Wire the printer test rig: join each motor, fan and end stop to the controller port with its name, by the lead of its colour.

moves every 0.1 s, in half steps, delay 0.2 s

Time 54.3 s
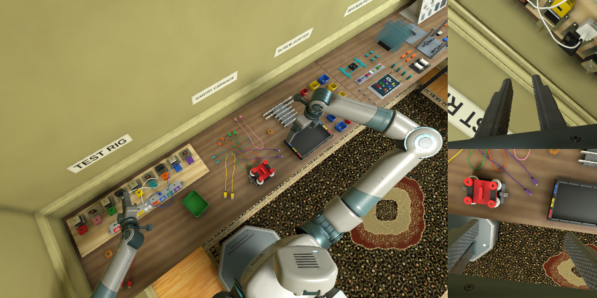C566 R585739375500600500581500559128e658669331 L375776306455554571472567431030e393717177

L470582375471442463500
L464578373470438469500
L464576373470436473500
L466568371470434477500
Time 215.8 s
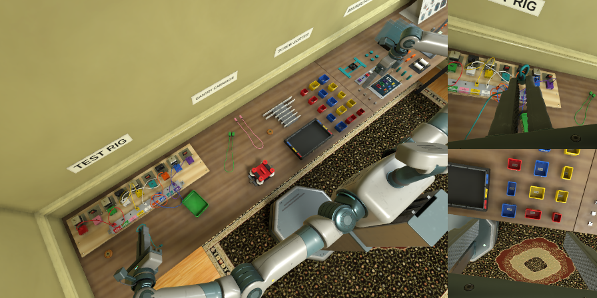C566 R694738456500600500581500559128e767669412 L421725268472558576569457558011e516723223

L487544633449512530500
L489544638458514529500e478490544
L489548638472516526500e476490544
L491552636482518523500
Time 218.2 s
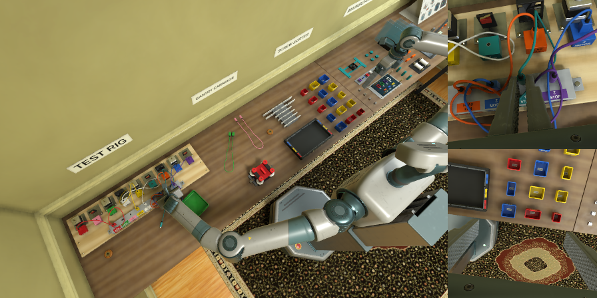C566 R694739456500600500581500559128e767669412 L414821327466582547581500559011e505742251

hold
L502498500
L502496502
hold
L504498502
hold
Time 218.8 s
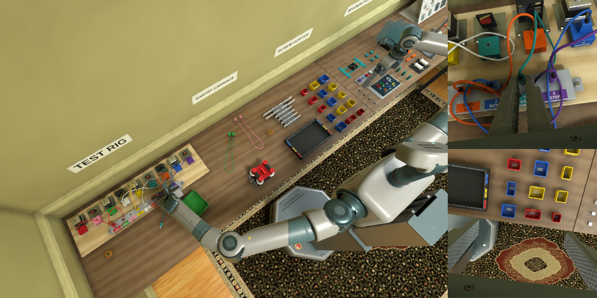C566 R694739456500600500581500559128e767669412 L414821328466582547581500559011e505741251

hold
hold
L500504496500498500500
L500510494
L500518494
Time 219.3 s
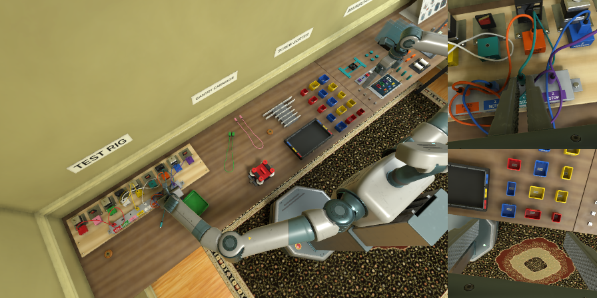C566 R694739456500600500581500559128e767669412 L414821328466582546581500559011e505741251

L502522496e495502512
L502524498
L504524498
L504530496
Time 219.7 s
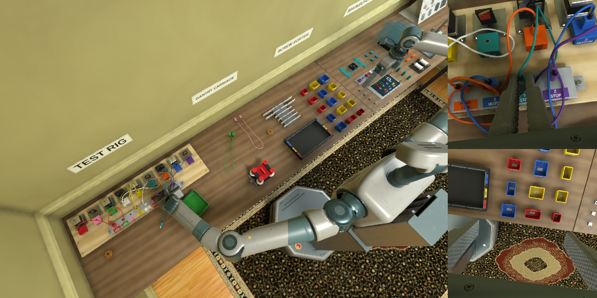C566 R694739456500600500581500559128e767669412 L414824327466582546580500559011e505742251

L504534496
L504534496
hold
hold
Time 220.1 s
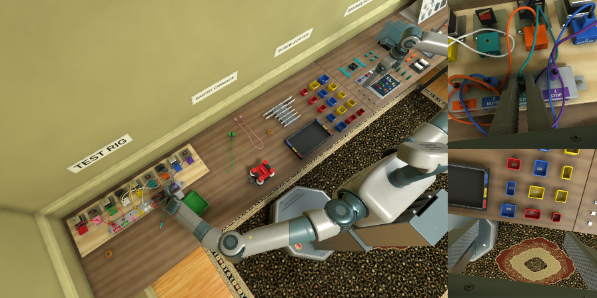C566 R695739456500600500581500559128e767669412 L414825327464580548580500560011e505743251

L502522496
L502516496
L504518496
L504522496
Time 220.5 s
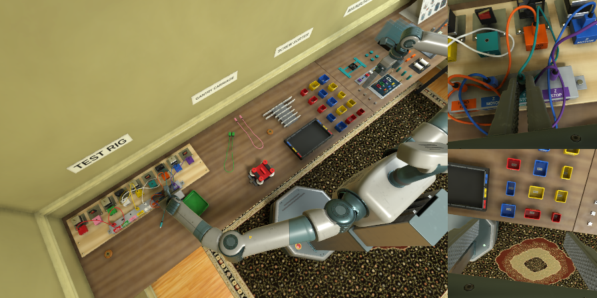C566 R695739456500600500581500559128e767669412 L414825327464580548580500560011e505743251

L504528496
L504532494
hold
hold
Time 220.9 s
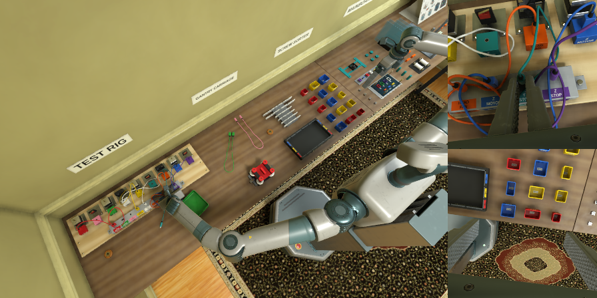C566 R695739456500600500581500559128e767669412 L414825327464580548580500560011e505743251

hold
L504532494
hold
hold
L502516496
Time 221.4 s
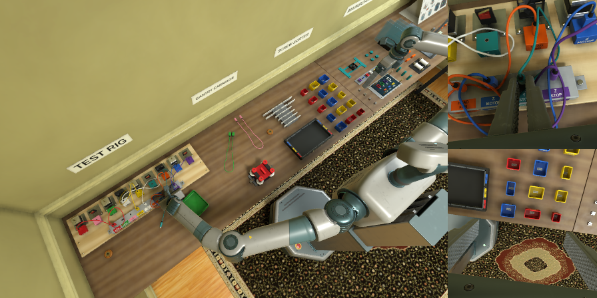C566 R695739456500600500581500559128e767669412 L414825327464580548580500560011e505743251

L502504498494502496510
L502502498494502496508
hold
hold
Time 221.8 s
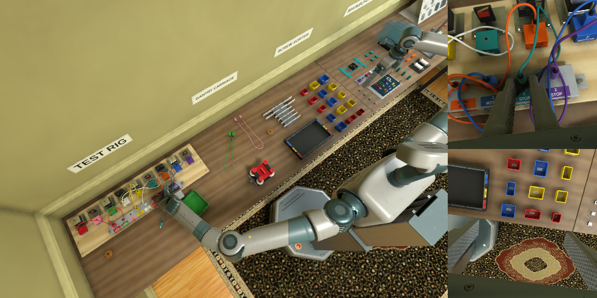C566 R694739456500600500581500559128e767669412 L414826327466581547581500559019e505743251

L500498500
L495486508
L491474515
L489466517
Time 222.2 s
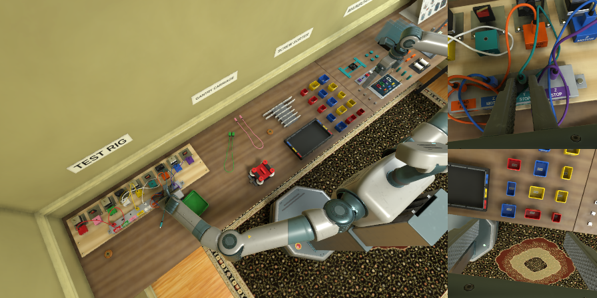C566 R694739456500600500581500559128e767669412 L414825327466582546581500559019e504743252

L491470515
L495480510
hold
L500498500
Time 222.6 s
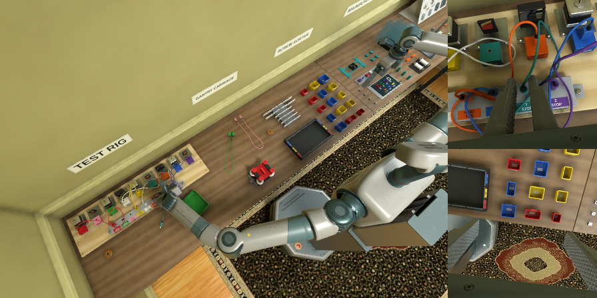C566 R694739456500600500581500559128e767669412 L412820330466582546581500559019e504741255

L500500500500500500490
hold
hold
L502500498500500500497
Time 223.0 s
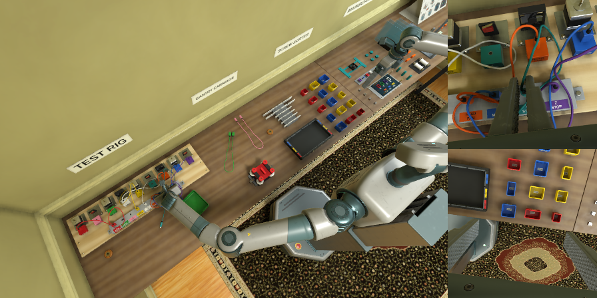C566 R694739456500600500581500559128e767669412 L411819330466582546581500559007e503741255

hold
L502500498500500500503
L504502498
L504512496
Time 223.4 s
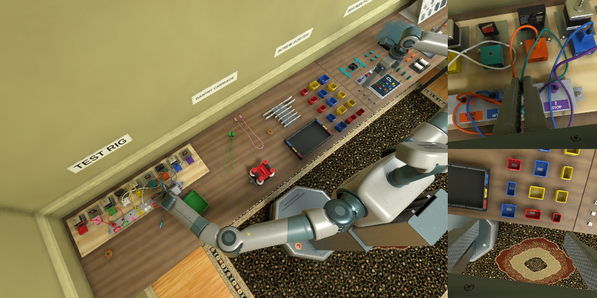C566 R694739456500600500581500559128e767669412 L411819330466582546581500559005e503741255

L504524496
L504530496500500500497
L504532494
L504534494
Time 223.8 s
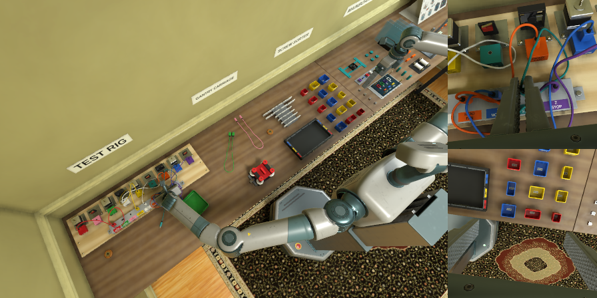C566 R695739456500600500581500559128e767669412 L412820330466581547581500559007e504742255

L504538494
L504540494496500496505
hold
L496506498500500500497
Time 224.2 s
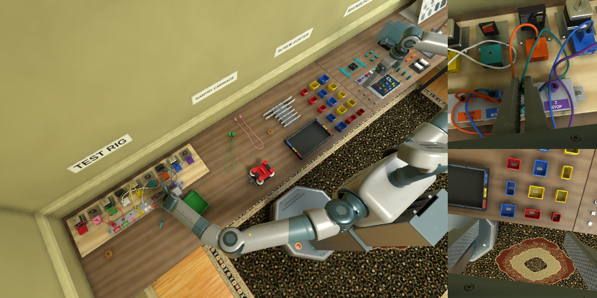C566 R695739456500600500581500559128e767669412 L412820330465580548580500559011e504743255

hold
hold
hold
hold
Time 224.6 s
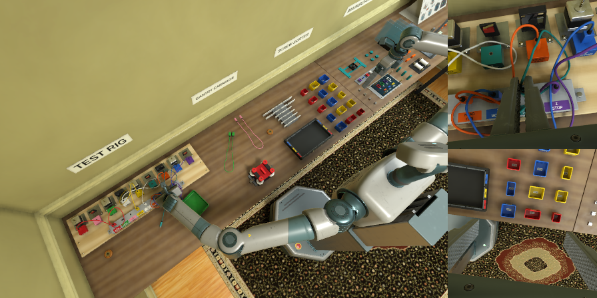C566 R694739456500600500581500559128e767669412 L411820330465580548580500559007e504743254

L502512496494500498500
L506518497492502497500
L506526495
L506536495496500498500
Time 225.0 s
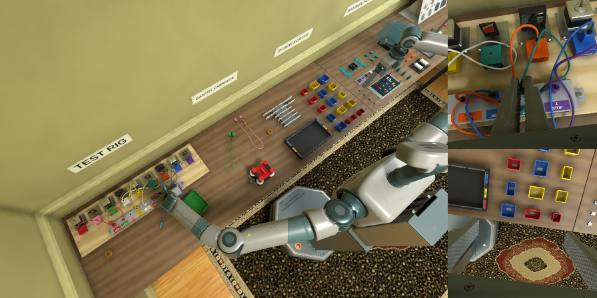C566 R694739456500600500581500559128e767669412 L411820330465581547581500559007e504742255

L507542493
L507548493
L507550493494502496500
L507554493
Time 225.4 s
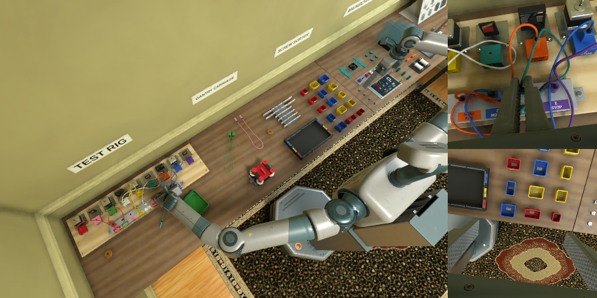C566 R695739456500600500581500559128e767669412 L412820330464580548580501560007e504743255

R492500497 L507556491
L507558491
hold
hold
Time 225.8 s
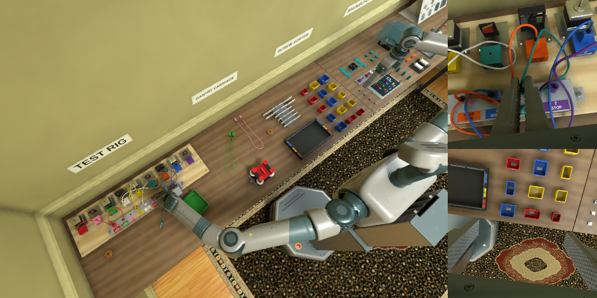C566 R695739456500600500581500559128e767668412 L412820330463579548580501559007e504744255

L504540494
L502524496
L502530496
L504540494
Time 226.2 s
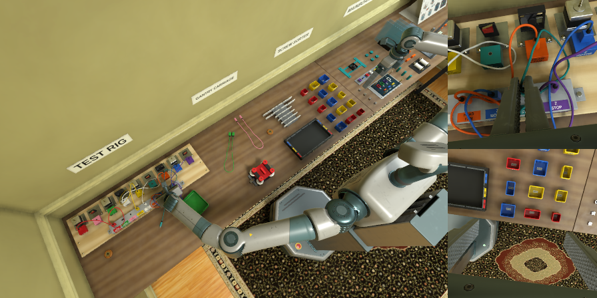C566 R695739456500600500581500559128e767668412 L412820330464580548581501559007e504744255

L507546493
L507554491
L507560491
L507564489
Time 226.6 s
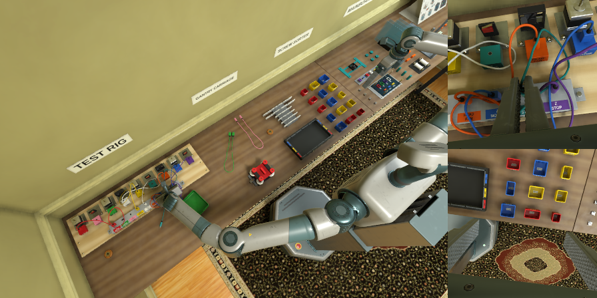C566 R695739456500600500581500559128e767669412 L412820331464580548581501559007e504744255

L507566489
L507568489
hold
hold
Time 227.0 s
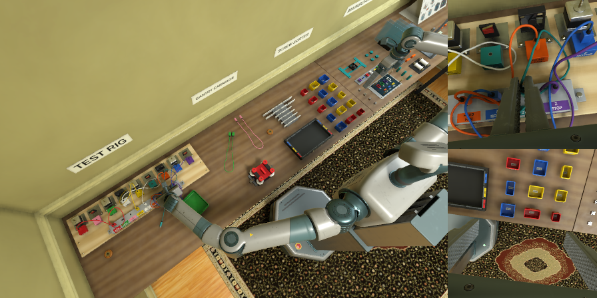C566 R696739456500600500581500559128e767668412 L412820331463579549580501559007e504744255

L503548492
L500528496
L500514496e495486516
L500504496492500495517
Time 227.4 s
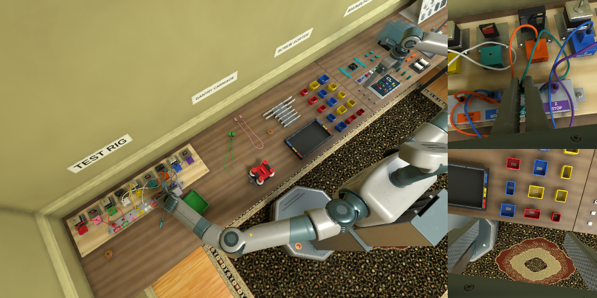C566 R695739456500600500581500559128e766668412 L412820331464579549581500559007e504744255

L500500496
hold
hold
L504498496
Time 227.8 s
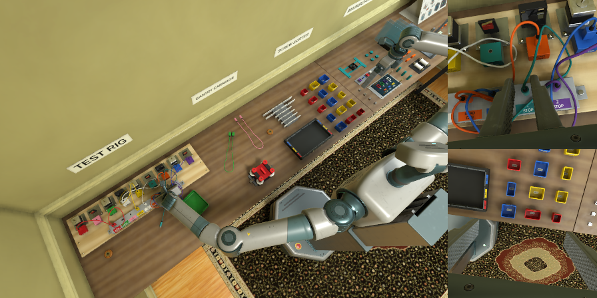C566 R694739456500600500581500559128e767669412 L411821330466582546581501559024e504742255

L509512493
L511524487
L513530485
L511526485
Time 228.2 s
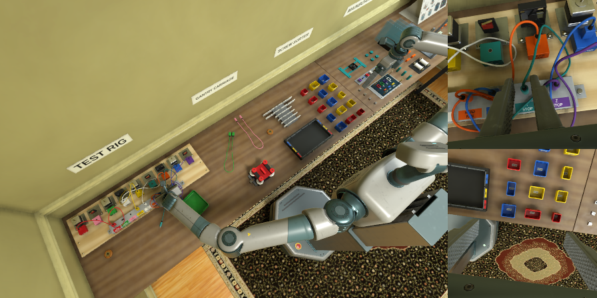C566 R694739456500600500581500559128e767669412 L412822329466582545581501559024e504742254

L509516491
L504508494
hold
L502502498
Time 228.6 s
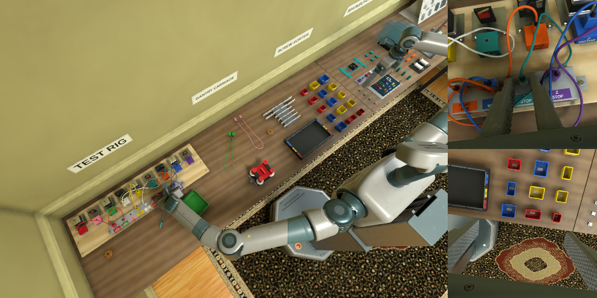C566 R694739456500600500581500559128e767669412 L413825327466582546581501559024e504743253

hold
L502502498500500500476
hold
hold
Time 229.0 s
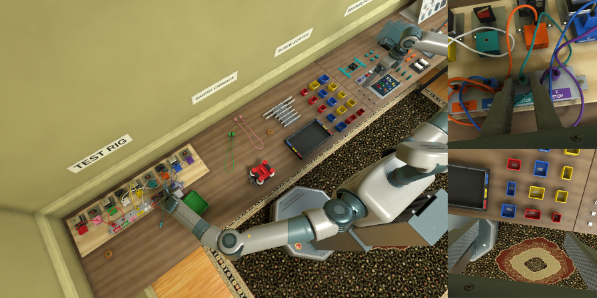C566 R694739456500600500581500559128e767669412 L413825327466582546581500559014e504743253

hold
hold
L500500498
L500498498
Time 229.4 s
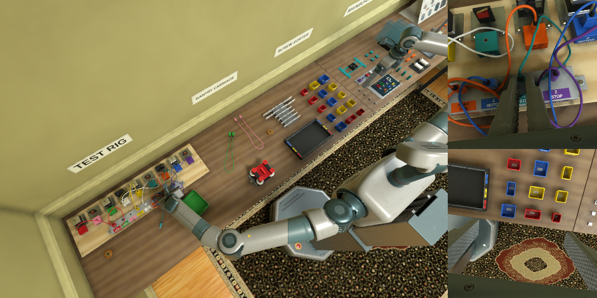C566 R694739456500600500581500559128e767669412 L414825328466582546581500559011e504743253

L500496498
hold
L500496498500500500500
hold
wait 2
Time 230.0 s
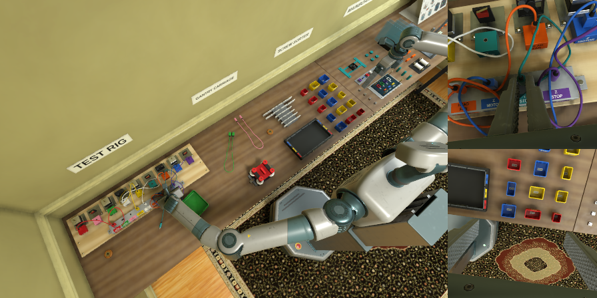C566 R694739456500600500581500559128e767669412 L414825328467583546581500559011e504743253

L500494496
hold
L500492496
L500490498500500502513
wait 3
L502500500
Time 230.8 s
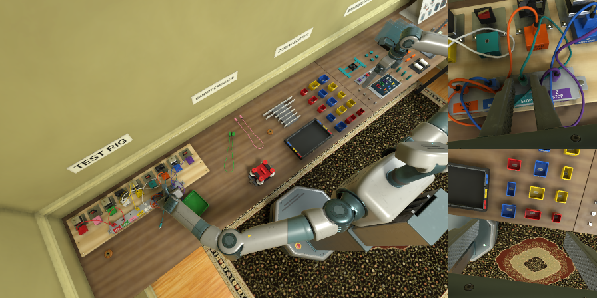C566 R694739456500600500581500559128e767669412 L413824327466582546581500559024e504743252

L504494496
L509482489
L516460481
L518438477
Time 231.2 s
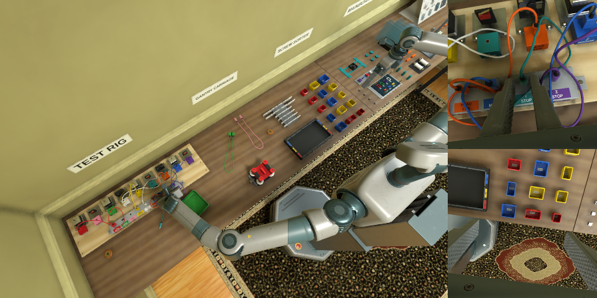C566 R694739456500600500581500559128e767669412 L414823327466582546581501559024e505742251

L518412479
L516394481
L513384485
L511384487
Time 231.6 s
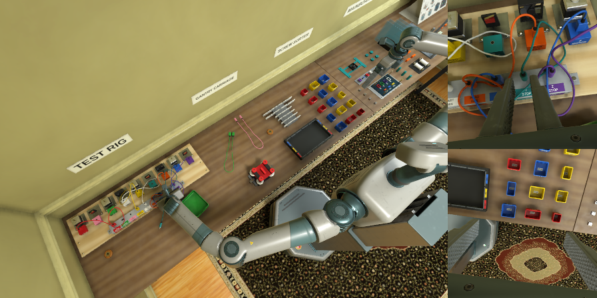C566 R694739456500600500581500559128e767669412 L416814324466582546581501559024e506738245

L509406491
L507434493
L504464496
hold
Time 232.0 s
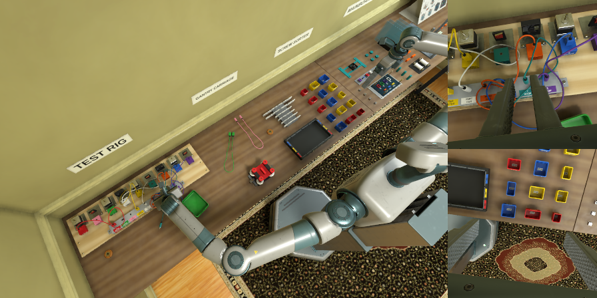C566 R694739456500600500581500559128e767669412 L418792321466582546581501559024e508732238

hold
hold
hold
B500503500
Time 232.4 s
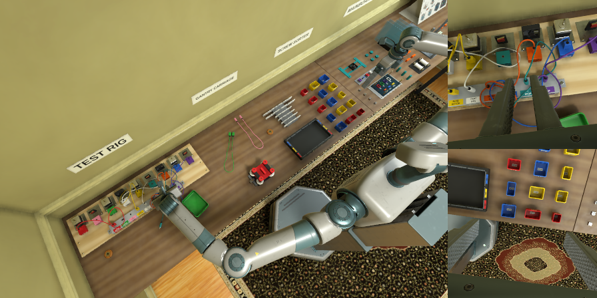C566 R694739456500600500581500559128e767669412 L418789321466582546581500559024e508731238

B502511500
B504522500
B506534500
B507544500
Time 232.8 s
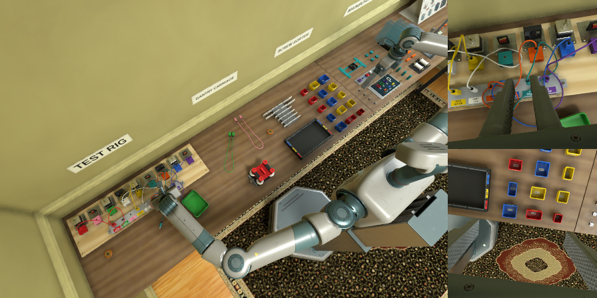C566 R693739455500600500581501559128e765669411 L416788320466582545581501559024e507731237

B508552500
B509558500
B510562500
B510564500
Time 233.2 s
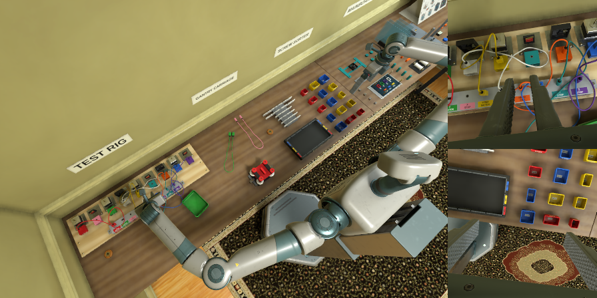C566 R670739444500600500581500559128e743668400 L394790309466582546581501559024e484732226

B510563500
B509560500
B509555501
B508548501
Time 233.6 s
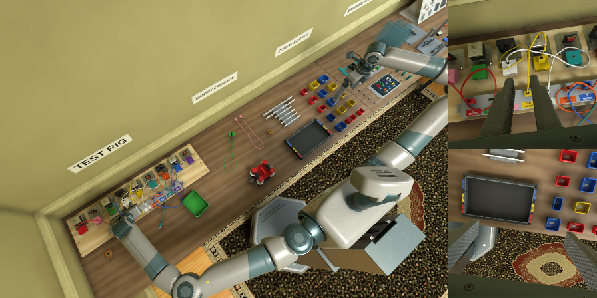C566 R645739431500600500581500559128e718669387 L369790296467582546581500559024e459731213

B506539500
B504529500
B503518500
hold
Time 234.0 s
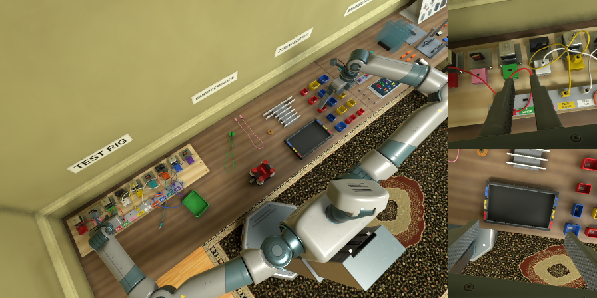C566 R628739422501600500581500559128e702669379 L352790287467582546581500559024e443731204

hold
hold
hold
hold
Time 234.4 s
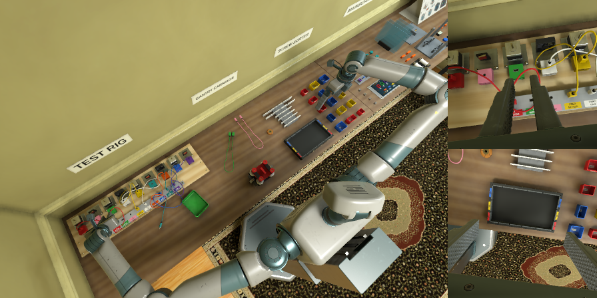C566 R628739423500600500581500559128e701669378 L352789287466582546581501559024e442731204

hold
hold
hold
hold
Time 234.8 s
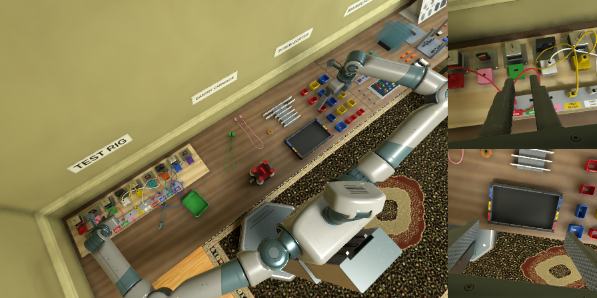C566 R627739422500600500581500559128e700668378 L351790286466582546581500559024e442732204

hold
hold
L504502498498500500500
L516506497490504501500
L536512497480510500503
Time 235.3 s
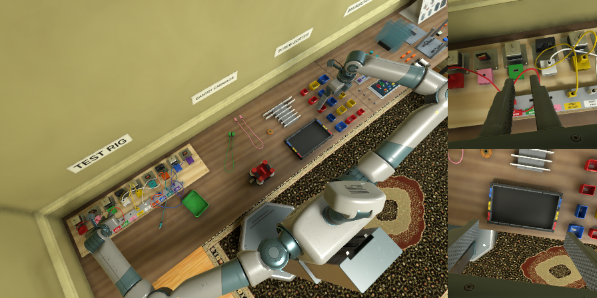C566 R627739422500600500581500559128e700669378 L351790287466582546581500559024e442731204

L567526495462520499500
L593536494446528498500
L611542493434534495500
L619542492428538492500
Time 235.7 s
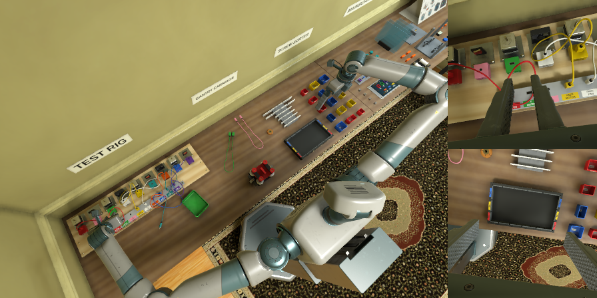C566 R627739422500600500581500559128e700669378 L359793286470589535585509551027e441731205

L625544490427540486500
L627544488427542482500
L625546488428542476500e475502590
L623550488430542472500
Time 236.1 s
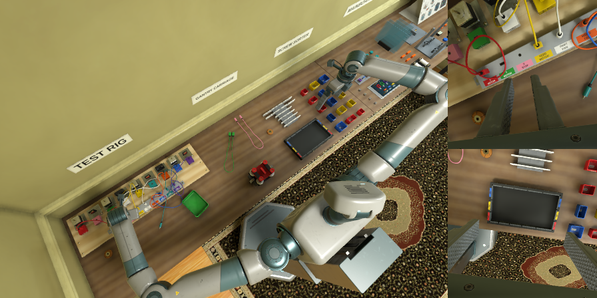C566 R627739422500600500581500559128e700668378 L380800285479598500595521523027e438732214

L611556489438536471500
L597564492448530474500
L567572493465520481500
L539572495479510488500
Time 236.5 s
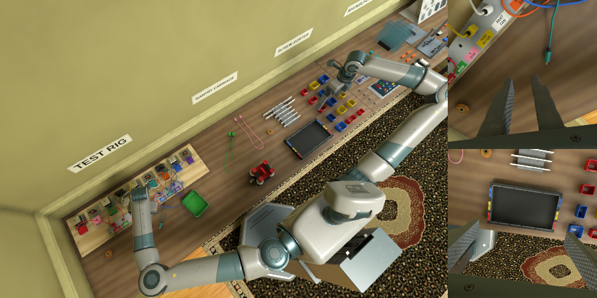C566 R627739422500600500581500559128e700669378 L400810283489593465599509493027e435734229

L518560495
L508544497
hold
L502510500
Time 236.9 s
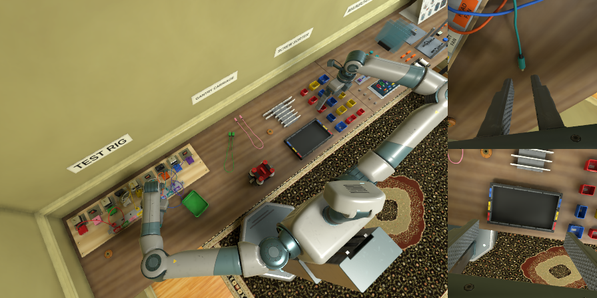C566 R627739422500600500581500559128e701669378 L407821282493588453599500486027e435739235

L500502500
hold
hold
hold
hold
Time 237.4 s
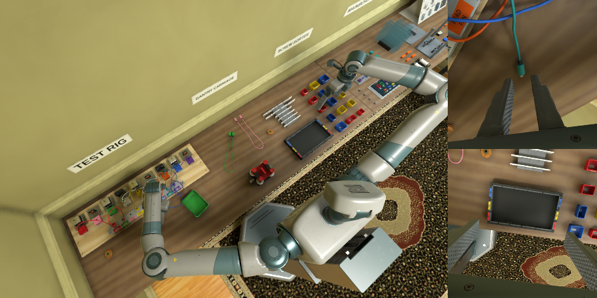C566 R628739422500600500581500559128e701669378 L407823282493588454599500486027e435740235

L500502498
hold
L500502496
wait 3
L500510498500502500500
L500522496500504500500
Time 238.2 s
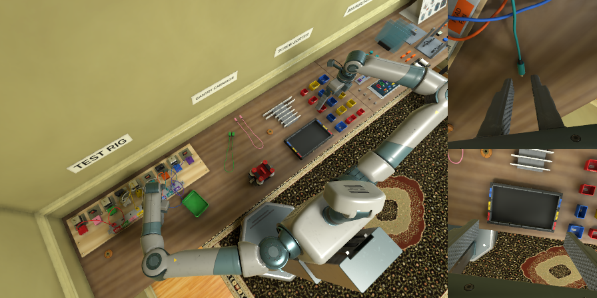C566 R628739422500600500581500559128e701669378 L407823282493588454599500486027e435740235

L501538492500506500500
L501546490500506500500
L499544490500506500500
L499536492
